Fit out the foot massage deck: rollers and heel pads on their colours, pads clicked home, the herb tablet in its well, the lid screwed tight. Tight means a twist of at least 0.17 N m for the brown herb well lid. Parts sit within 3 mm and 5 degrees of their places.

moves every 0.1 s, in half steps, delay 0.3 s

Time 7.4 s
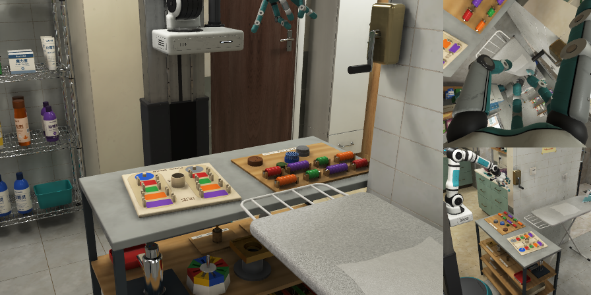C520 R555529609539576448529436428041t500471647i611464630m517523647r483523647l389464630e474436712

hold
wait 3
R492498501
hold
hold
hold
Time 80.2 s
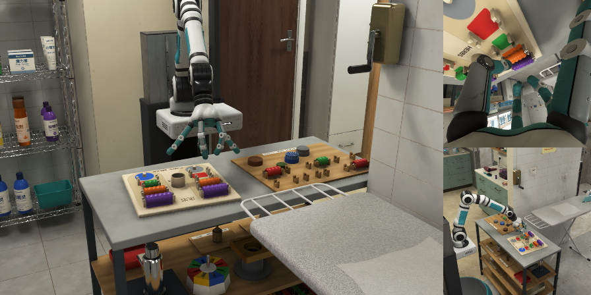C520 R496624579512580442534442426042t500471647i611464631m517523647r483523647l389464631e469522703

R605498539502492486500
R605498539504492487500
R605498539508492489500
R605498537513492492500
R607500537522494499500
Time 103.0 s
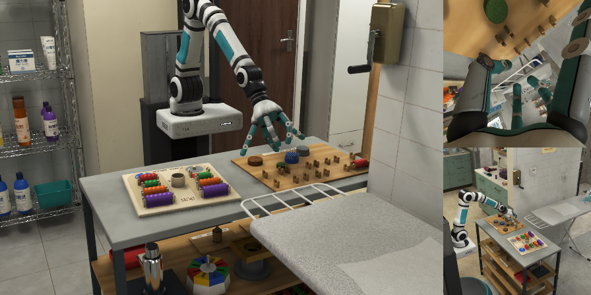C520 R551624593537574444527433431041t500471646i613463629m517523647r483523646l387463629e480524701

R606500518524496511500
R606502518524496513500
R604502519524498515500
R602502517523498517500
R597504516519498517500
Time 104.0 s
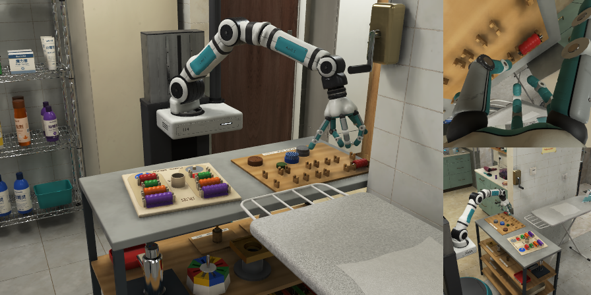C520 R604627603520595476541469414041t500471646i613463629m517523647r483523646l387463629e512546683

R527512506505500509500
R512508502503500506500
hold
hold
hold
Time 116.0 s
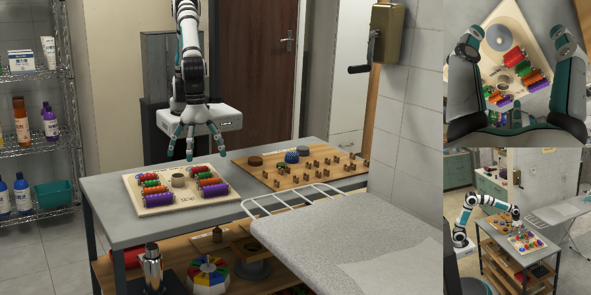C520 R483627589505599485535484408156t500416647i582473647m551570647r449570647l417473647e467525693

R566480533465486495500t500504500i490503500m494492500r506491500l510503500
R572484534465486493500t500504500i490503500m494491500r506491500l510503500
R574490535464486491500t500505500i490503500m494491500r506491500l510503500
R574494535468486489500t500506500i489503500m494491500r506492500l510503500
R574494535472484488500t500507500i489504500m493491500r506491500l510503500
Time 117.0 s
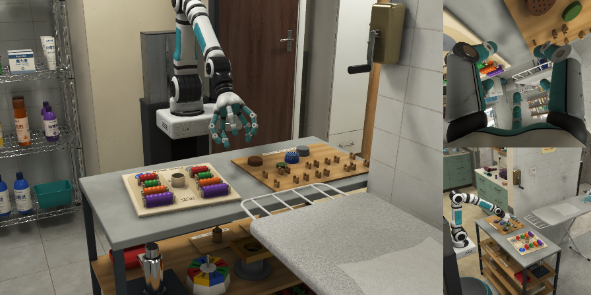C520 R516620603525576440548436439097t500438647i551484647m532544647r468544647l448483647e466519719

R577502529533484515500t500510500i495502500m497495500r503495500l506502500
R577504529531484518500t500511500m497496500r503496500l505502500
R575506529531486518500t500506500i497501500
R575510529529486520500t500506500
R575514527529484520500t500504499i495501499m497496499r503496499l504501499
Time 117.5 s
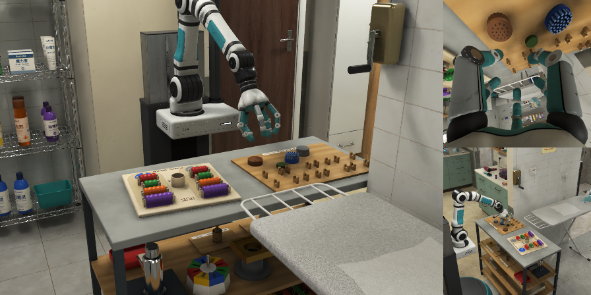C520 R537621611524590463562456435071t500453647i539487647m525534647r475534647l460487647e474521710

R568520524527486520500i499500500m500500499r500500499l500500499
R558524522528488522500m501501500
R539524516523490519500i502500500
R520520509514492512500
R505510503507496505500i501500500
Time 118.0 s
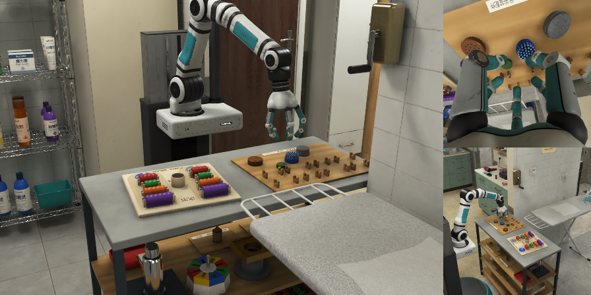C520 R557626619508599490576488436060t500461646i536488646m522530646r478530646l464488646e490529695

hold
hold
R498498500
hold
R498506500
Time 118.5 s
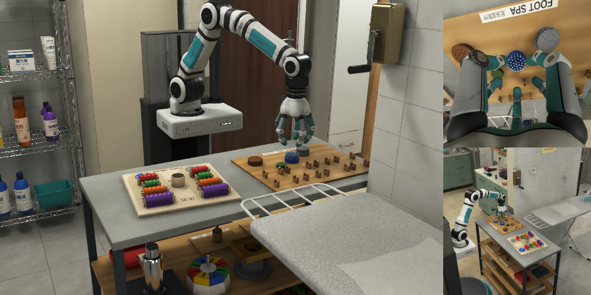C520 R561629621500600500579500439062t500461646i537488646m523531647r477532646l463488646e495532691

R496528501
R496550503
R496554503
R498546500
R496530501
R496518501
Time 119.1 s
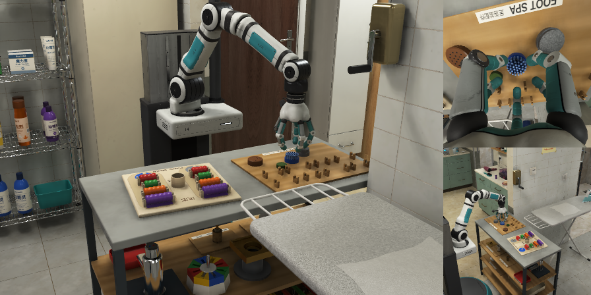C520 R561637621500600500579500439062t500461646i537488646m523531647r477532646l463488646e497534689

R498506500
hold
hold
hold
hold
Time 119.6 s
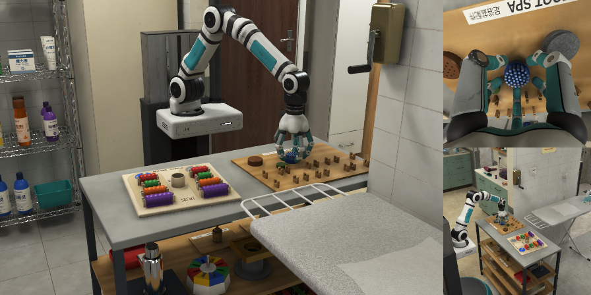C520 R561644621500600500579500439062t500461646i537488646m523531647r477532646l463488646e498535687

hold
R496496501
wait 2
Rm499500500
Rt500503500i497501500m497497500r502498500l503501500
Rt500506500i493502500m495494500r504495500l506502500
Rt500509500i490503500m494492500r506492500l509503500
Rt500510500i489503500m494491500r506491500l510503500
Rt500510500i490503500m497495500r506491500l510503500
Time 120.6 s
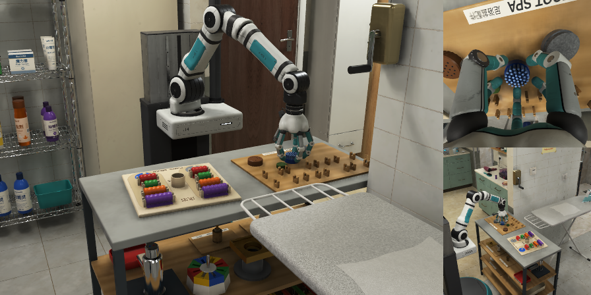C520 R561643621500600500579500439058t500463646i536489647m521530647r478531646l464489646e498535688

Rt500499500i500500499m500499499r503496500l504501500
Rt500508496i487504493m491487493r508490494l512504494
Rt500524486i467511478m479471478r519473479l531510479
Rt500534478i455515464m472462464r526464465l542514465
Rt500537473i454515459m472461458r527462459l544514460
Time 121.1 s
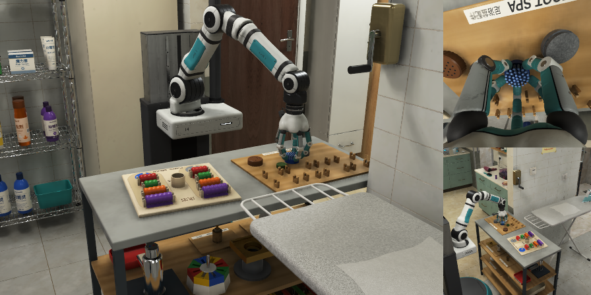C520 R561643621500600500579500439042t500471647i528491647m517524647r484523647l473491647e498535688

R498492502t500536474r528463460
R498482502l544515460
R494462501t500535475i455515460
R490440498497502496500
R464434491491504491500
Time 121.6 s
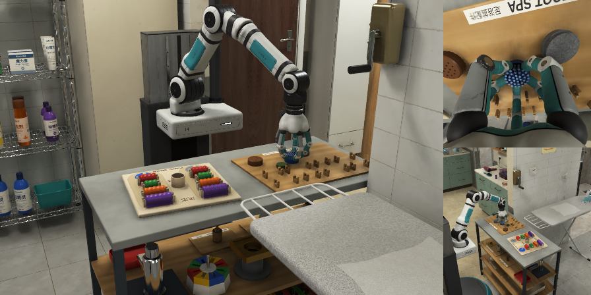C520 R561642621500600500579500439037t500473645i525492645m515522646r484521646l475491646e498535688

R431442484481508485500
R406456480475510482500
R395466477473512480500
R393476476471514482500m474459459
R393482474469514484500
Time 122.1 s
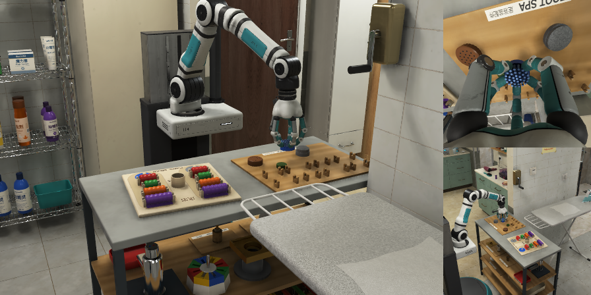C520 R551629618508599490576488437037t500473645i525492645m514522646r484521646l475491646e484525699

R395486475468514487500
R393488476468516489500
R393492476468516491500
R393494476467516493500
R395494473473516498500
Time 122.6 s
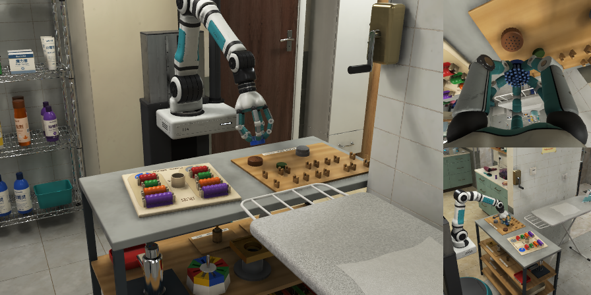C520 R524623610520590462564458436037t500473645i525492645m514522646r484521646l475491646e468520716

R395494471484516502500
R394498469501516506500
R394498467516516510500
R394498467526516512500
R394500467532516511500i455515461m475458459r529463460
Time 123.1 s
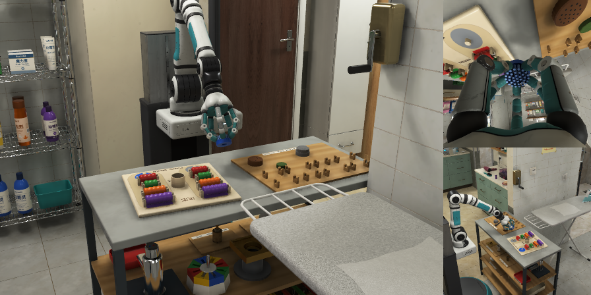C520 R495622603516579440553442438037t500473645i525491645m514522646r484521646l475492646e464519723

R394502467536516509500
R396504465537516507500
R396506465537514505500
R394508467537514503500
R400512470535514501500
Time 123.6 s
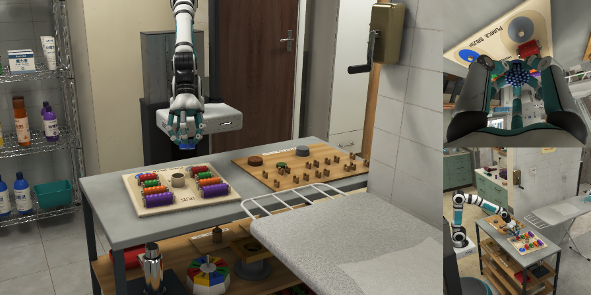C520 R467622595502592462547466419037t500473645i526491645m515522646r485521646l475492646e464521708

R413518475534512499500
R438520481528510498500
R464518489518506497500
R484512498508504499500
hold
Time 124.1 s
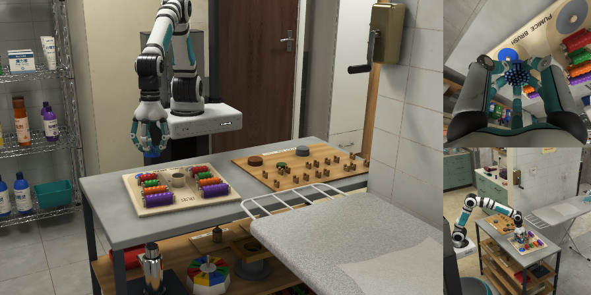C520 R441626588499600494537495407037t500473645i526491645m515522646r485521646l475492646e457529684

R500498502
hold
hold
hold
hold
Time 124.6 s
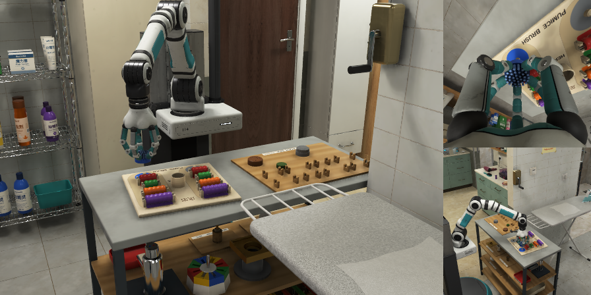C520 R438629587500600500534500406037t500473645i526491645m515522646r485522646l475492646e455531681

R502498502i455517461m475458459r528463459l545514460
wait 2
R500502502
R500522502
R500544502
R500548502
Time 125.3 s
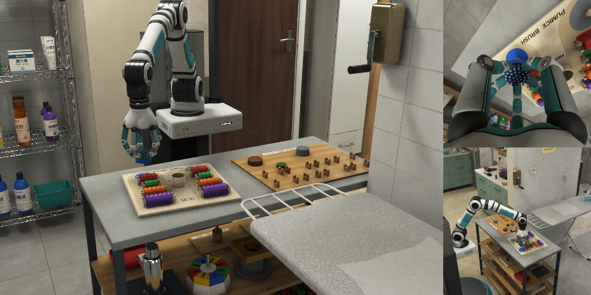C520 R439629587500600500534500406037t500473645i526491645m515522646r485522646l475492646e456531681

R500538502500498500500
R500528502
R500524502500500500500
R500522502
R500524502
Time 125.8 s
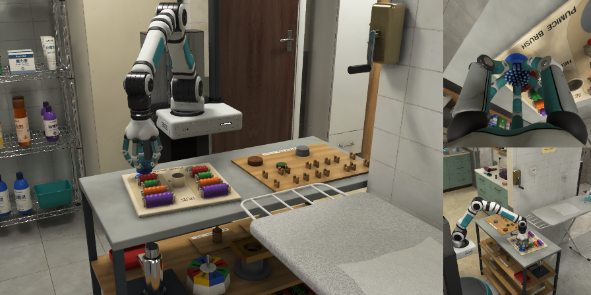C520 R439639587500600500535500406037t500473645i526491645m515522646r485522646l475492646e455533677

R500528502
R500538502i454516459m472460458r527462460
R500542502
R500548502
hold
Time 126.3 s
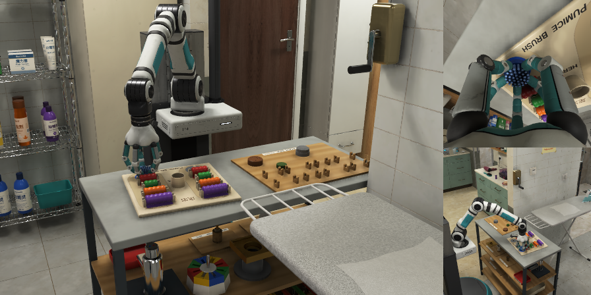C520 R439642586500600499535499406037t500473645i526491645m515522646r485521645l475492645e455534676

hold
R500532502
R501514504
R501502504
R501492504
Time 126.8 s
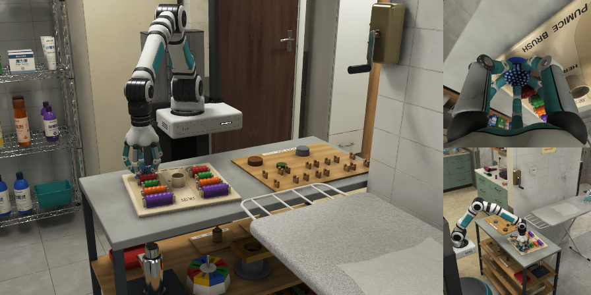C520 R439642586500600499535499406037t500473645i526491645m515522645r485521645l474492645e455534676

R500490502
hold
R500490502
hold
hold
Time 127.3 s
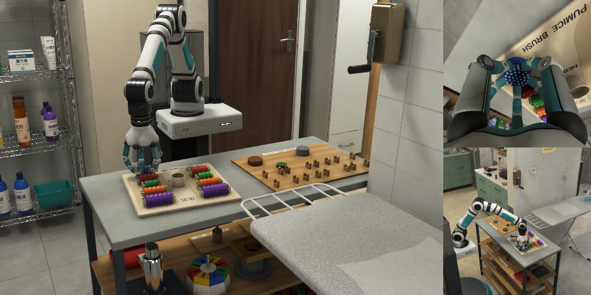C520 R439642587500600500535500406037t500473645i525491645m515522646r485521645l474492646e455534677

R500498502t500530481i460514470m476466469r524467470l539512470
R500502502t500512495i482506492m489485492r510486492l517506492
Rt500499500i499500500m500500501r500500501l500500501
Ri501500500r500501500l499500500
R500490502t500500499m500500499r500500499
R500478502t500500499m500500499r500500499l500500499
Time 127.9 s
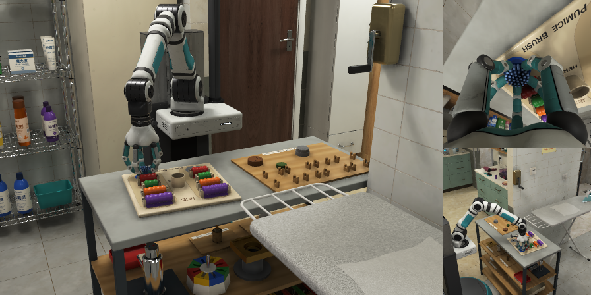C520 R439642587500600500535499406038t500472646i526490646m515522646r484521646l474492646e455534677

R507454505498500500500t500499499i501500499m501501499r499501499l499500499
R520438511492498501500t500498499i502500499m502502499r499502499l498499499
R552444524484494502500t500498500i503499500m503503500r498503500l497499500
R582456536474490504500t500498501i503500501r498503501l497499501
R597468542470486502500t500498501
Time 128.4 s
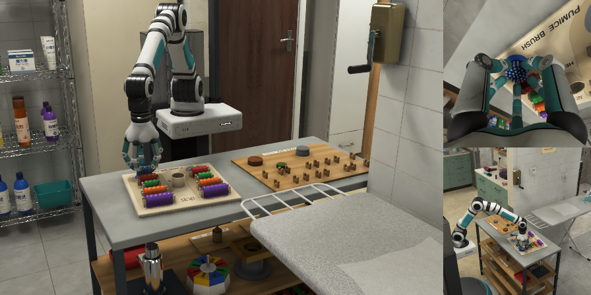C520 R440635587500600499535499406043t500470645i528490646m517524646r483524646l472491646e456531681

R602476543468484501500i502500501
R602482543467484497500r499501500
R602486545467484495500l499500500
R600488546467484493500m501501500
R600490544469482493500
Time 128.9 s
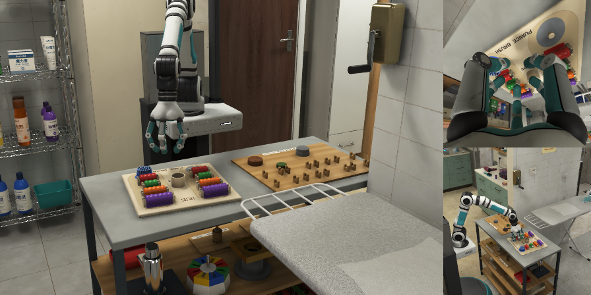C520 R463626596499596473546477414050t500467646i531490646m519527646r481527646l469490646e464521707

R601492541470482490500
R601496541472482486500
R601496541476482485500
R599496542484482486500
R601498541497482490500
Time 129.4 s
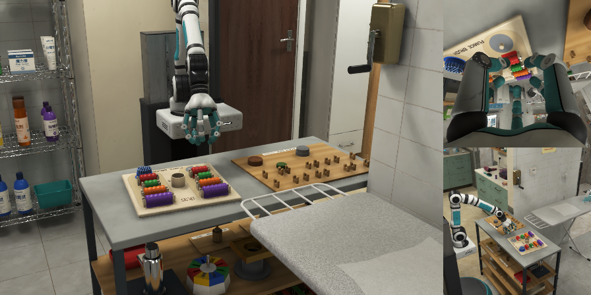C520 R488623605509586449555453431051t500467646i532490647m520527646r480527646l468490646e464519723

R603498539510482497500
R607498537523480503500
R606500535531480507500
R604502535532482511500
R605502537533482515500
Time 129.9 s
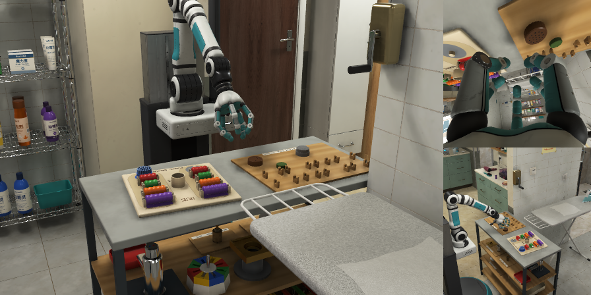C520 R518622617526580446561443445052t500467646i532489647m520528646r480527646l468490646e462519727

R605502537531482518500
R604504535529484518500
R604508535527484518500
R602510535525484520500
R592514533524484523500
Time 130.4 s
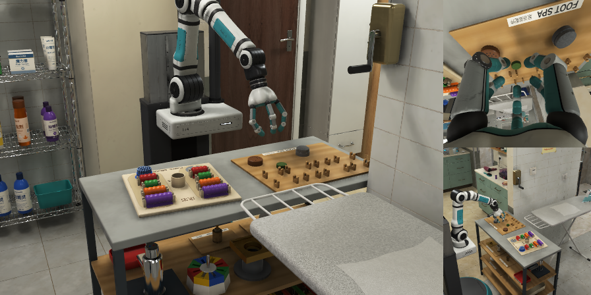C520 R547623628521594474576468443052t500467646i532489647m520528646r480527646l468490646e475521712

R577518529521486521500
R549518519517490516500
R526514510509496509500
R509508505505498503500
hold
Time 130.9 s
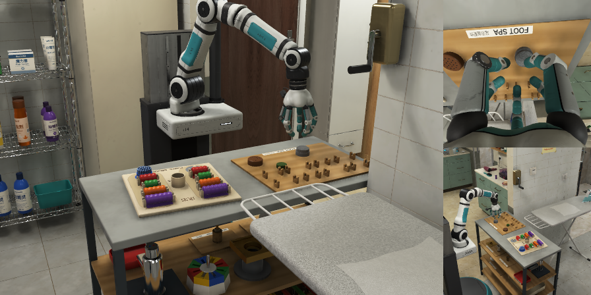C520 R571628637503600497587496450052t500467646i532489647m520528646r480527646l468490646e496530698

R496498501
hold
hold
hold
hold
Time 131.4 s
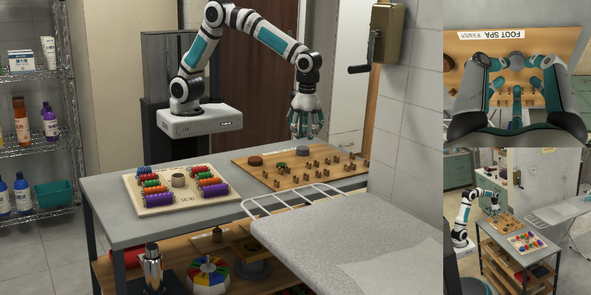C520 R573629638500600500588500452052t500467646i532489647m520528646r480527646l468490646e498531697

R496498499
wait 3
R496524501t500495500i504499500m502503500r498503500l496498500
R496550501i505498500m503504500r497504500l495498500
R498556500
R498546500
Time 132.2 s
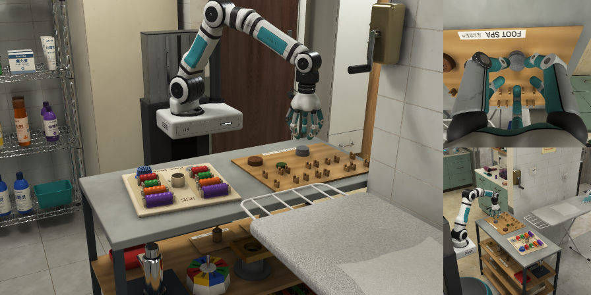C520 R573630638500600500587500452052t500467646i532489647m520528646r480527646l468490646e498531697

R496532501i501500500
R496518501
R498506500
hold
hold
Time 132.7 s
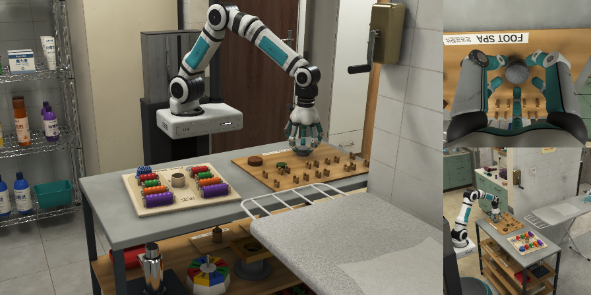C520 R573643638500600500587500452061t500462646i537488647m523531646r477531646l463488646e502534694

hold
Rt500502500i496501500m499498500r502498500l503501500
Rt500506500i493502500m497495500r504495500l506502500
Rt500509500i490503500m495492500r506492500l509503500
Rt500510500i490504500m493491500r506491500l511503500
Rt500510501i495502500m493491500r506491500l510503500
Rt500501500i499500499m497497500r500499500l505502500
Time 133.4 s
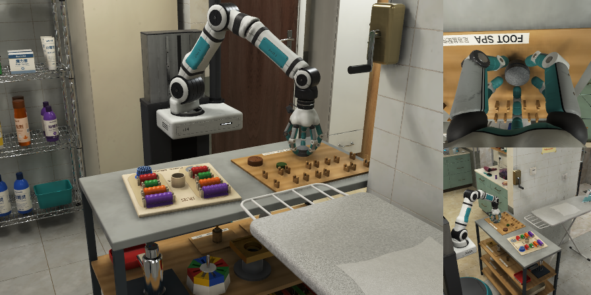C520 R573643638500600500587500452054t500466646i532489647m521529646r480528646l467489647e502534694

Rt500507496i487504494m494492495r507491494l511504494
Rt500522487i468510480m482475481r519474480l530510480
Rt500533477i455515463m473464464r527463464l544514463
Rt500536474i453515457m472461459r528461459l546514458
R498494500i454515459m472462461
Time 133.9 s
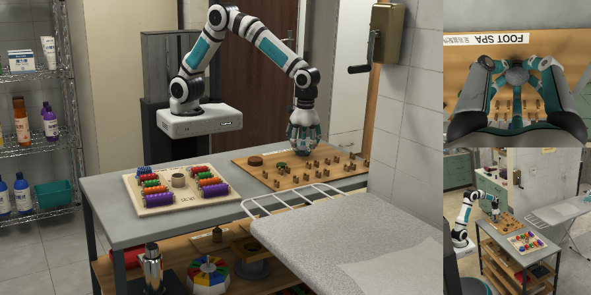C520 R573643638500600500587500452040t500472646i526491646m517523647r484523646l473491647e502534694

R498486500l546513459
R498468500498502498500i454516459m472462460
R496450501
R481440497495502493500
R456440488488506486500
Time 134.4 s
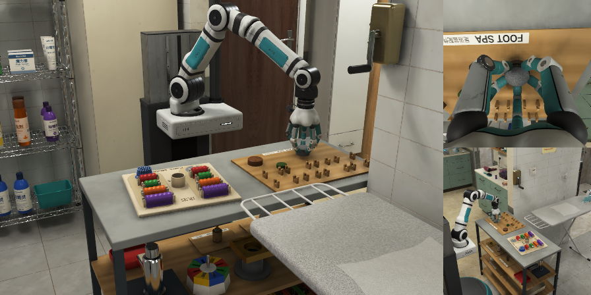C520 R573642638500600500587500452038t500474645i525491646m516522645r484522646l474493646e502534694

R434448480483512478500
R421460475478516477500
R415472472476518477500
R415480472476518477500
R415484472474516478500
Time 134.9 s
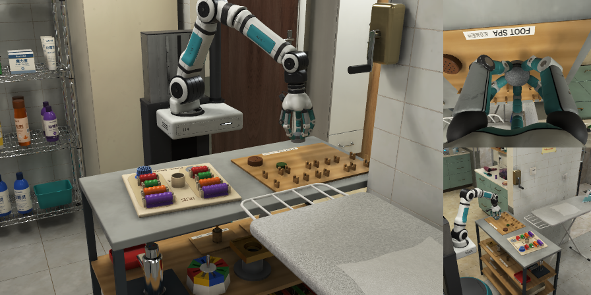C520 R563628634512599489583484446038t500474645i525492646m516522645r484522646l474493646e484524705

R413486473472518478500
R413488473473518480500r527460459l547512458
R413492473473518482500
R415494470478518487500
R415496470485518494500
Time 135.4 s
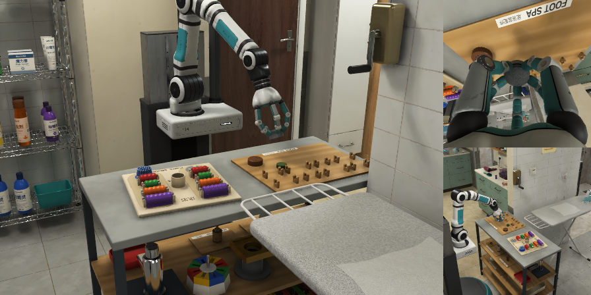C520 R541623625528589464567454441038t500474645i525492646m516522645r484522646l474492646e467519721

R414496468496518503500
R414496466511518508500
R416498464522520513500
R416500464529520516500
R416502466531518516500
